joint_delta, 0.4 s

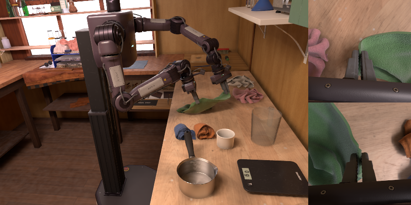R joints 5 12 -29 112 -9 -93 44, 475 -88 989, 37 -4 -93, -7 -100 2, 7. L joints 86 13 -110 65 -51 -9 82, 651 40 988, 37 -11 -92, -82 -50 -27, 4. Torso joints 875. Base. Camera 408 -1233 1514, -13 90 -42, 99 11 -7

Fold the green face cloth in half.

R491531526544458558438495 L536507488571461398583498 T505 B500500500
